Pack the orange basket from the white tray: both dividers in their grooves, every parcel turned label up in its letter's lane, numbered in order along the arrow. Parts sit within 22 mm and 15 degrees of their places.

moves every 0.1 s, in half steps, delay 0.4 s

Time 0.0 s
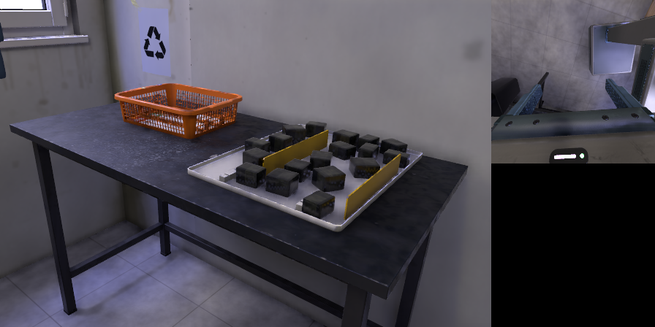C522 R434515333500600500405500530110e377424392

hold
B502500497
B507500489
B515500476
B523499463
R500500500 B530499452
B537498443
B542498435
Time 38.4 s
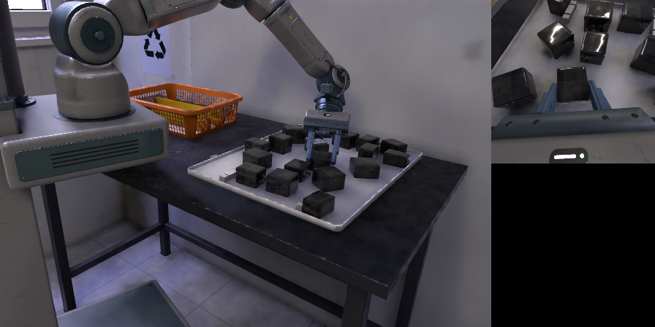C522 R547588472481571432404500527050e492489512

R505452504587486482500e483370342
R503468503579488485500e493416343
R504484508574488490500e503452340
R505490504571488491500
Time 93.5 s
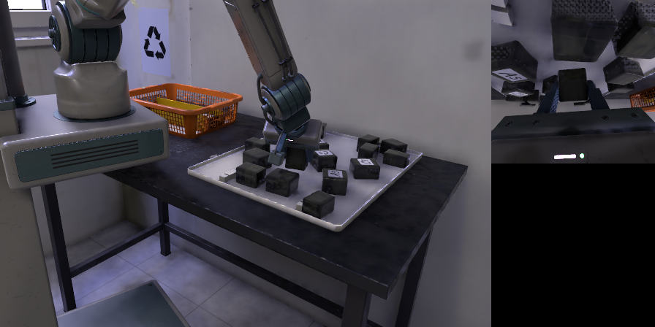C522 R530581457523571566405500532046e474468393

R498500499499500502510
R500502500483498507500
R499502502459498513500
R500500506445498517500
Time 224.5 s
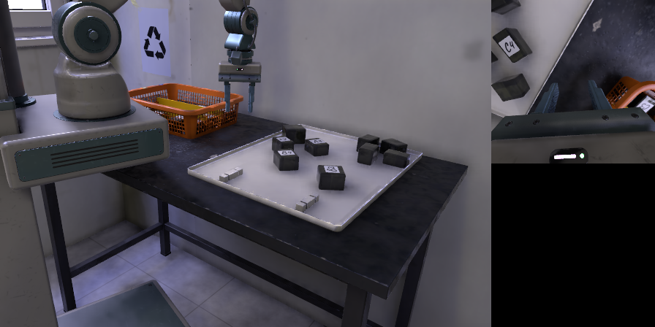C522 R499570513500600500400500497051e466437482

R533508480
R508502496498496499500
hold
hold
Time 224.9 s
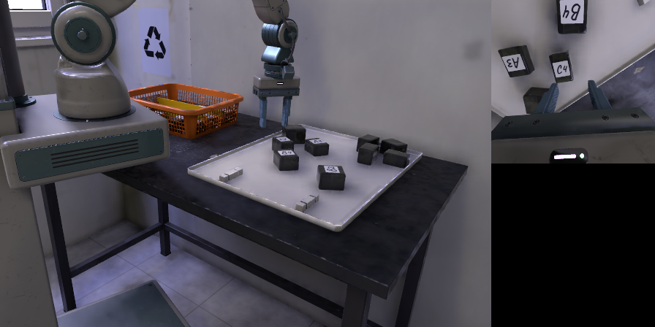C522 R522576499499600500406499467051e481444472

R500524500501502498497
R497546501
R497552501
R500538500
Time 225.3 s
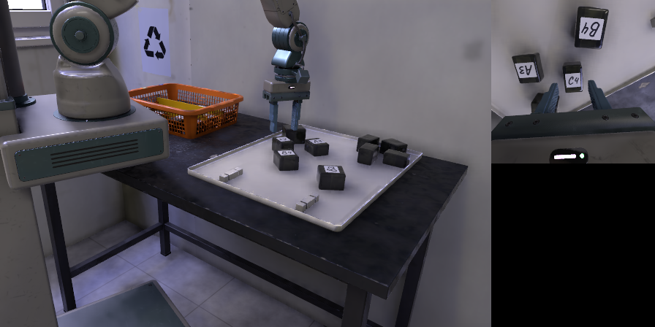C522 R526577496500600499408499462051e484446470

R500520500
hold
hold
hold
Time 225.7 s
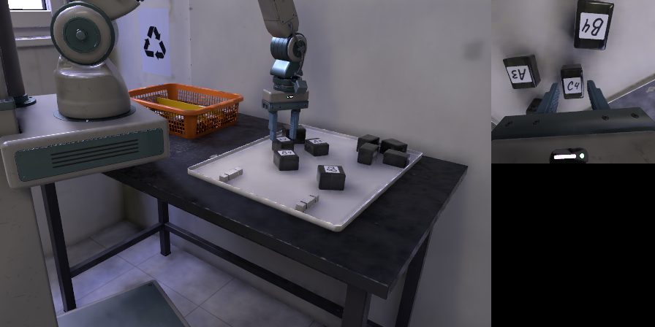C522 R526584497500600500407500462048e487450472

R500500500500500500487
hold
hold
hold
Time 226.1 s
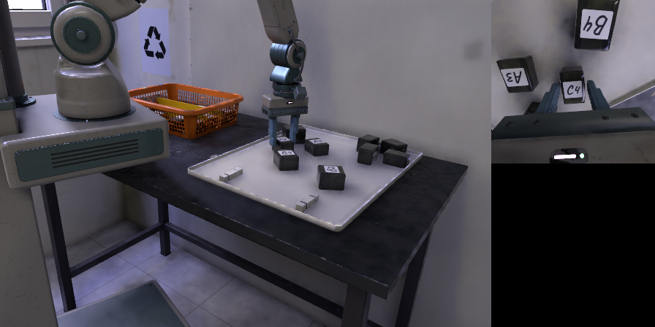C522 R526586497501600500407500462048e489452473

R500476500500500500496
R500434500
R498392499500498500500
R493368502500496500500
R473374516500482500500
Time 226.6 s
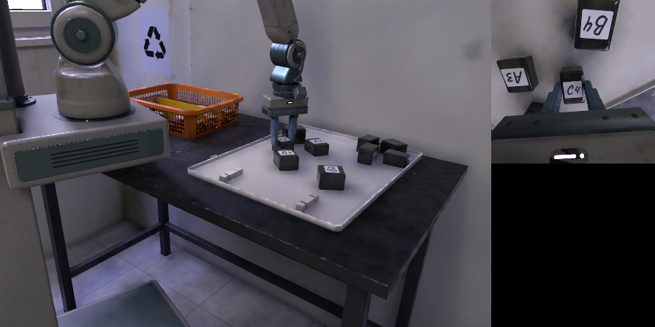C522 R526586497501600500407500462038e489452473

R443394535499458502500
R413432554499436502500
R392472566499422502500
R381500573500416500500
